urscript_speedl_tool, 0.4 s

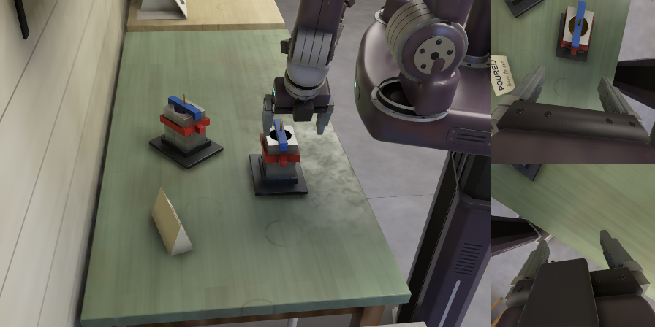R 194 568 1297, -25 92 -29, -76 0 65, 93. L 109 546 862, -3 92 38, 100 -1 9, 94. Base. Camera 767, 2 60 80, 100 -3 0

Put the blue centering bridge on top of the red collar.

halt
